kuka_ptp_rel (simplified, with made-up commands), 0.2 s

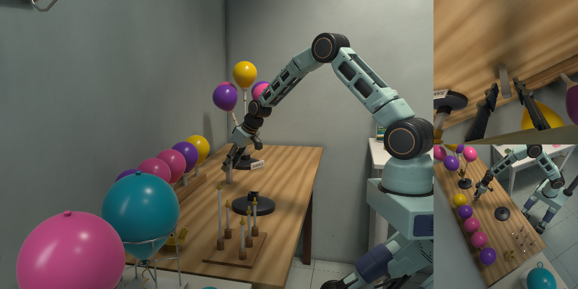R joints 50 41 3 91 9 17 -17, 503 -500 81, 40 -34 -85, 64 77 0, 42. Torso joints 204. Base. Camera 591 1079 517, -2 -98 -22, -100 3 -3

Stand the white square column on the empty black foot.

PTP_REL {A1 0.40, A2 0.03, A3 0.40, A4 -0.04, A5 0.13, A6 0.06, A7 -0.21}
